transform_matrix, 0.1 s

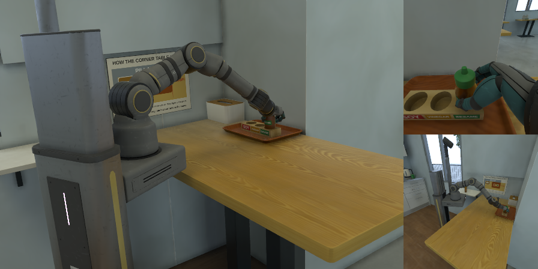R 700 -162 21, 52 52 -68, 71 -71 0, 43, tips 13 9 105, 18 65 105, 3 65 105. Base. Camera -800 -792 414, 81 52 -26, 53 -85 -6
matrix: 0.479 0.709 0.517 0.700 0.481 -0.705 0.521 -0.162 0.734 -0.001 -0.679 0.021; gripper: 0.043; thumb: 0.013 0.009 0.105; index: 0.018 0.065 0.105; middle: 0.003 0.065 0.105
base: 0.000 0.000 0.000

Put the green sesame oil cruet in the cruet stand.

matrix: 0.479 0.709 0.517 0.685 0.481 -0.705 0.521 -0.178 0.734 -0.001 -0.679 0.042; gripper: 0.051; thumb: 0.013 0.004 0.105; index: 0.018 0.071 0.105; middle: 0.003 0.071 0.105
base: 0.000 0.000 0.001
